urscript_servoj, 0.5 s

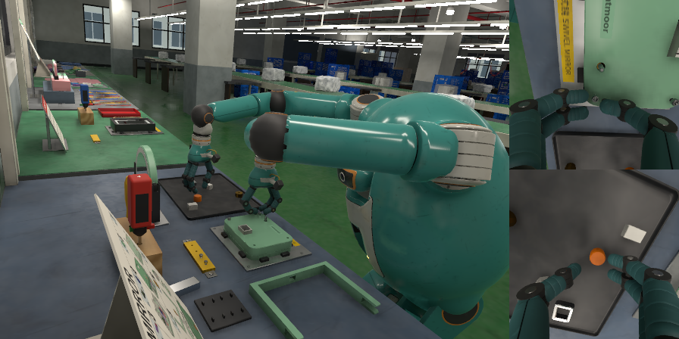R joints 91 61 -73 81 89 -82 -10, 571 -257 54, 1 -1 -100, 63 78 0, 35, tips 0 -26 146, 12 26 147, -12 26 147. L joints 109 19 -86 95 -92 78 128, 375 -105 44, 1 0 -100, 87 49 1, 12, tips 0 15 129, 12 -14 131, -12 -14 130. Torso joints 437. Base. Camera 447 816 483, -5 -95 -31, -100 2 9
servoj([1.5886, 1.0603, -1.2789, 1.4218, 1.5520, -1.4320, -0.1814]) # right
rq_move(184) # right
set_thumb([0.000, -0.026, 0.146]) # right
set_index([0.012, 0.026, 0.147]) # right
set_middle([-0.012, 0.026, 0.147]) # right
servoj([1.8977, 0.3399, -1.4985, 1.6557, -1.6005, 1.3578, 2.2254]) # left
rq_move(230) # left
set_thumb([0.000, 0.015, 0.129]) # left
set_index([0.012, -0.014, 0.131]) # left
set_middle([-0.012, -0.014, 0.130]) # left
set_torso([0.437])
set_base([0.000, 0.000, 0.0000])

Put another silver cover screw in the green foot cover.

servoj([1.5895, 1.0580, -1.2794, 1.4198, 1.5516, -1.4329, -0.1810]) # right
rq_move(182) # right
set_thumb([0.000, -0.027, 0.146]) # right
set_index([0.012, 0.027, 0.147]) # right
servoj([1.9175, 0.4450, -1.4616, 1.6975, -1.5548, 1.3920, 2.1628]) # left
rq_move(229) # left
set_thumb([0.000, 0.016, 0.130]) # left
set_index([0.012, -0.015, 0.131]) # left
